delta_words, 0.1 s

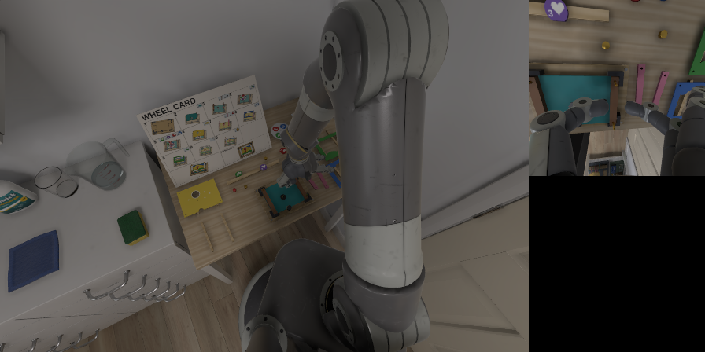R 128 804 412, 12 99 6, 89 -14 44, 23, tips 0 -24 158, 30 120 162, 0 22 160, -30 121 160. Base. Head 20 62. Camera 860, 0 88 47, 100 0 0

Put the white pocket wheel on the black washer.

R left 6 up 11 away 34 cw 3 open 2t500499500i500505496m500500499r500502498 B500500500
